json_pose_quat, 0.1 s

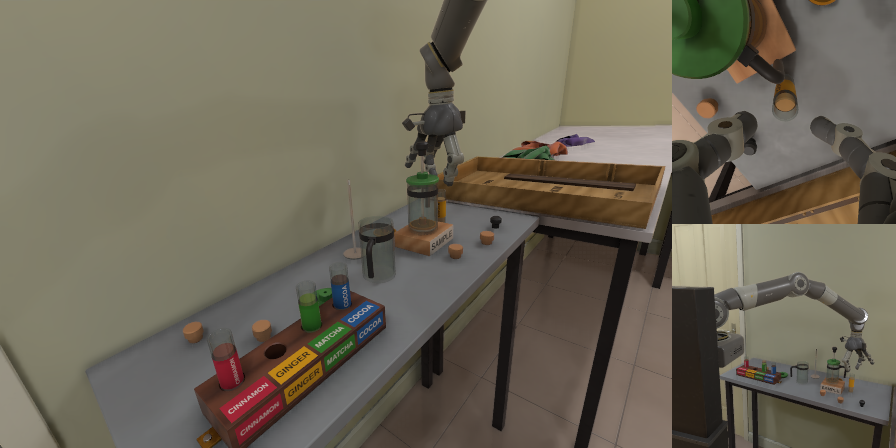R 532 -560 155, -1 0 -100, 76 -65 -1, 49, tips 0 -37 176, 30 125 157, 0 35 178, -30 125 157. Base. Camera 250 297 382, 56 -75 -36, -82 -56 -10
{"arm": {"position": [0.532, -0.560, 0.155], "rotation": [0.003, -0.909, -0.416, 0.003], "gripper": 0.049, "thumb": [0.000, -0.037, 0.176], "index": [0.030, 0.125, 0.157], "middle": [0.000, 0.035, 0.178], "ring": [-0.030, 0.125, 0.157]}, "base": [0.000, 0.000, 0.000]}

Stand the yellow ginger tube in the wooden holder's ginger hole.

{"arm": {"position": [0.532, -0.560, 0.146], "rotation": [-0.001, -0.909, -0.417, 0.002], "gripper": 0.050, "ring": [-0.030, 0.124, 0.158]}}
